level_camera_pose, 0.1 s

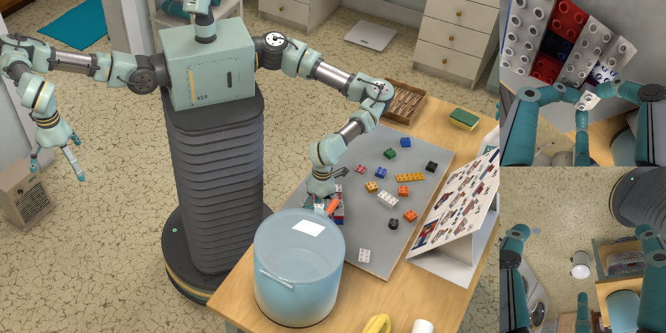R -526 1087 1049, 0 100 0, 96 0 28, 142, tips 0 -82 147, 71 41 147, -71 41 147. L 202 1375 1115, 0 100 -3, 85 -2 -52, 25, tips 0 26 133, 10 -6 132, -21 -13 132. Base. Camera 1426, -1 73 69, 100 1 0
R369772512500600500596500528142t500500500i500500500m500500500 L550844529500600497585498448025t500500500i500500500m500500500 B500500500

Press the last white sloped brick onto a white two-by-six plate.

L551844529501600497585498448010t500494497i498501499m506507496
